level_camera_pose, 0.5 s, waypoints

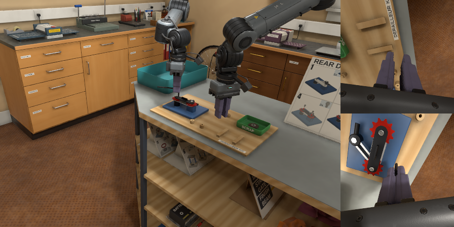R 44 422 1048, 1 100 0, -18 0 -98, 4. L 198 428 849, 0 100 0, -91 0 -41, 16. Base. Camera 1409, 2 46 89, 100 -4 0
R511605512501600500482500402004 L549607462500600500409500459016 B500500500

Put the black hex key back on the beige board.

R506599512499600500416499445000
